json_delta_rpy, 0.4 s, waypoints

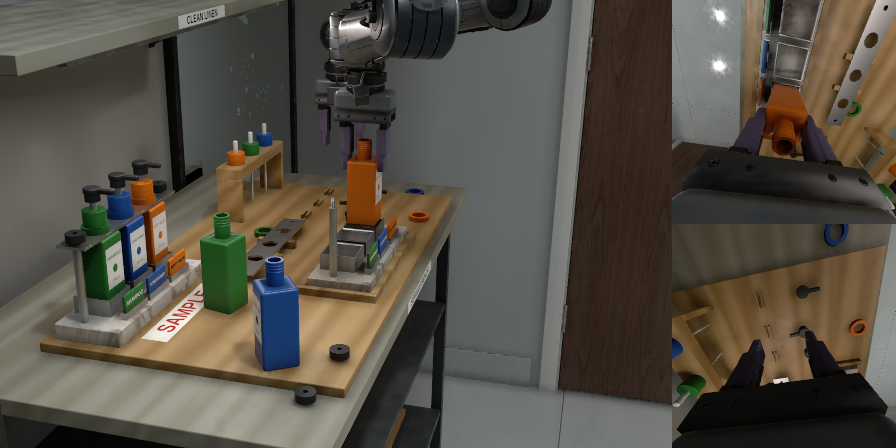R 363 -369 146, 0 0 -100, -100 -1 0, 58. L 253 -139 172, 0 0 -100, 100 1 0, 49. Base. Camera -126 1246 580, 28 -90 -34, -96 -30 0

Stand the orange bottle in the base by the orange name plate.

{"right": {"rotation": {"roll": 0.1, "pitch": -0.1, "yaw": 0.0}}, "left": {"position": {"x": -0.1, "y": -0.2, "z": -6.0}, "rotation": {"roll": -0.5, "pitch": -0.1, "yaw": 0.0}, "grip": 0.46}, "base": {"forward": 0.2, "left": 0.1, "turn_left": 0.0}}
